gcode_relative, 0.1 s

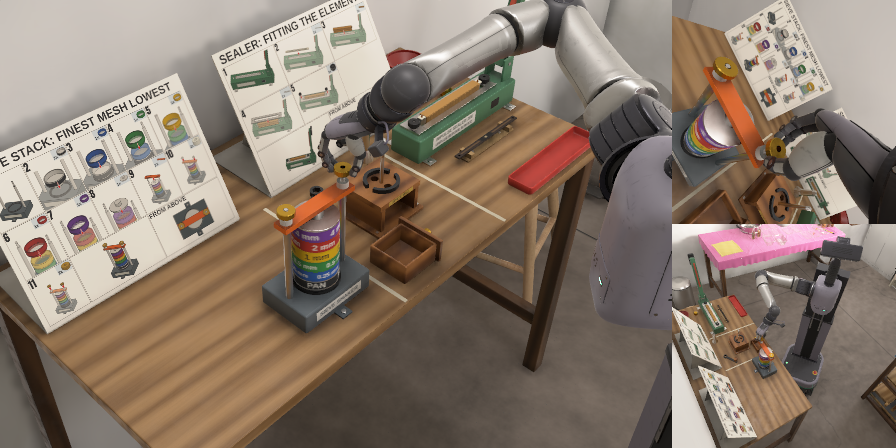R 477 -282 246, -1 -6 -100, 93 -38 1, 23, tips 13 20 104, 20 57 105, 5 56 106, -8 36 47. Base. Camera 395 790 1054, 6 -75 -65, -100 -9 1

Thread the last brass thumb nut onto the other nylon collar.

G91 G1 X-0.1 Y-0.1 Z-1.6 A0.0 B0.0 C0.0 S8.5
